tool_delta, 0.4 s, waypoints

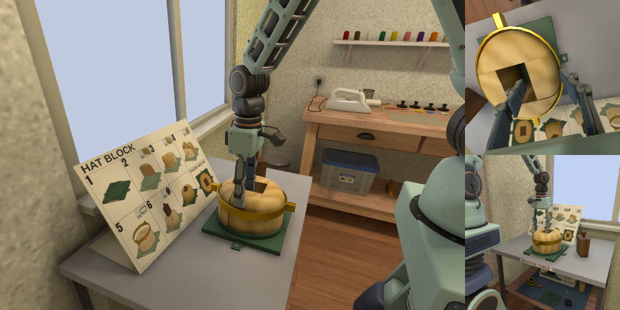R 39 363 539, 1 100 -1, -37 0 -93, 69. Base. Camera 496, 1 43 90, 100 -2 0

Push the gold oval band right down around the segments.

R499499533500499500500 B500500500
